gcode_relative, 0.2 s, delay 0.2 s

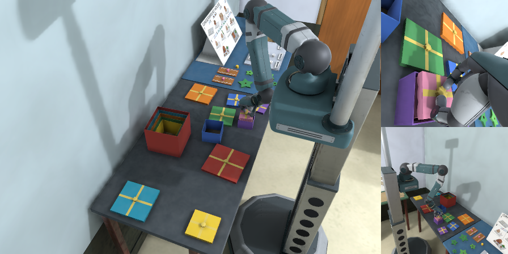R 298 -217 70, -8 -18 -98, 88 -48 1, 6, tips 18 31 106, 18 61 108, 6 44 63. Base. Camera 55 996 1213, 30 -64 -71, -92 -38 -4

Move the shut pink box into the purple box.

G91 G1 X0.0 Y-0.2 Z-9.2 A-0.1 B0.1 C-0.1 S0.0
